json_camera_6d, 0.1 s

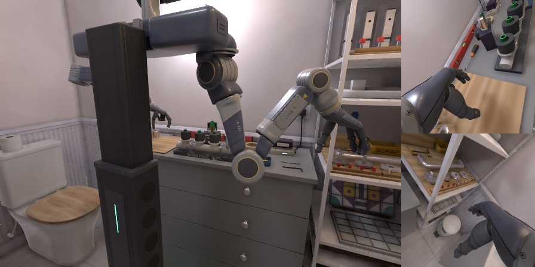R 425 49 633, 0 97 24, 100 0 2, 96, tips 15 -12 123, 21 106 124, 4 106 125, -13 107 122, -28 104 102. L -243 -46 1260, 1 97 24, -90 11 -42, 77, tips 15 -1 124, 24 -92 125, 7 -92 125, -10 -40 66, -21 -39 59. Base. Camera 388, -1 -97 -24
{"right": {"position": [0.425, 0.049, 0.633], "rotation": [-0.020, -0.239, 0.971, 1.000, -0.003, 0.020], "gripper": 0.096, "thumb": [0.015, -0.012, 0.123], "index": [0.021, 0.106, 0.124], "middle": [0.004, 0.106, 0.125], "ring": [-0.013, 0.107, 0.122], "little": [-0.028, 0.104, 0.102]}, "left": {"position": [-0.243, -0.046, 1.260], "rotation": [0.438, 0.209, -0.874, -0.899, 0.114, -0.423], "gripper": 0.077, "thumb": [0.015, -0.001, 0.124], "index": [0.024, -0.092, 0.125], "middle": [0.007, -0.092, 0.125], "ring": [-0.010, -0.040, 0.066], "little": [-0.021, -0.039, 0.059]}, "base": [0.000, 0.000, 0.000]}

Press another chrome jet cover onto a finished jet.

{"right": {"position": [0.425, 0.049, 0.633], "rotation": [-0.020, -0.238, 0.971, 1.000, -0.002, 0.020], "gripper": 0.096, "thumb": [0.015, -0.012, 0.123], "index": [0.021, 0.106, 0.124], "middle": [0.004, 0.106, 0.125], "ring": [-0.013, 0.107, 0.122], "little": [-0.028, 0.104, 0.102]}, "left": {"position": [-0.289, -0.040, 1.286], "rotation": [0.477, 0.206, -0.854, -0.879, 0.119, -0.462], "gripper": 0.077, "thumb": [0.015, 0.000, 0.124], "index": [0.024, -0.092, 0.125], "middle": [0.006, -0.092, 0.125], "ring": [-0.010, -0.040, 0.066], "little": [-0.021, -0.039, 0.059]}, "base": [0.000, 0.000, 0.000]}
